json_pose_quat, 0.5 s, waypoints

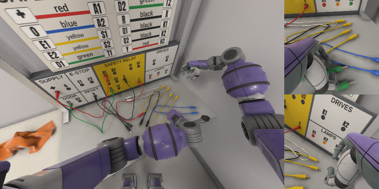R 582 -266 969, -1 25 -97, 81 57 14, 11, tips 17 28 107, 17 66 108, 6 43 74, -10 40 66. L 374 -213 833, 23 -45 -86, -80 -60 10, 11, tips 17 -29 107, 17 -66 108, 7 -44 74, -10 -40 66. Base. Head 0 52. Camera 138 0 1361, 62 0 -79, 0 -100 0
{"right": {"position": [0.582, -0.266, 0.969], "rotation": [0.060, -0.449, -0.885, -0.109], "gripper": 0.011, "thumb": [0.017, 0.028, 0.107], "index": [0.017, 0.066, 0.108], "middle": [0.006, 0.043, 0.074], "ring": [-0.010, 0.040, 0.066]}, "left": {"position": [0.374, -0.213, 0.833], "rotation": [0.157, 0.869, -0.420, 0.209], "gripper": 0.011, "thumb": [0.017, -0.029, 0.107], "index": [0.017, -0.066, 0.108], "middle": [0.007, -0.044, 0.074], "ring": [-0.010, -0.040, 0.066]}, "base": [0.000, 0.000, 0.000], "head": [0.000, 0.908]}

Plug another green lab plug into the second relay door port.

{"left": {"position": [0.376, -0.216, 0.816], "rotation": [0.163, 0.868, -0.424, 0.201], "thumb": [0.017, -0.028, 0.106]}}
